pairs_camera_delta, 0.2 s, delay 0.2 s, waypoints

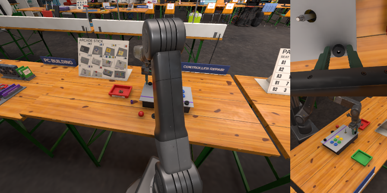R 35 -94 843, 0 74 67, -97 -15 17, 35. Base. Camera 569, 0 -74 -67

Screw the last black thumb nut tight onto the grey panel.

position x=+0 y=+0 z=+0 rotation rx=-0.2 ry=+3.5 rz=+3.1 grip=-20 | base forward=+0 left=+0 turn_left=+0.0
